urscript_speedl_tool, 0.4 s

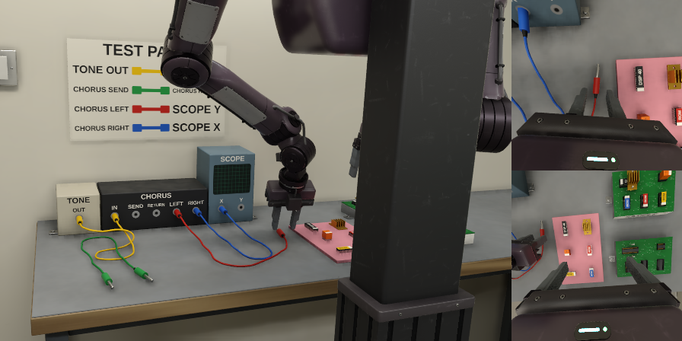R 301 259 1267, -9 97 23, 93 0 36, 110. L 86 402 1264, -9 92 37, 97 0 22, 35. Base. Camera 440, 1 21 98, 100 -4 0

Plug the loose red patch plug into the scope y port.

speedl(in_tool([0.000, 0.001, 0.000, 0.00, 0.00, 0.00]), a=5) # right
rq_move(0) # right
speedl(in_tool([-0.001, -0.002, 0.055, -0.01, -0.03, 0.01]), a=5) # left
rq_move(173) # left
set_base([0.000, 0.000, 0.000])
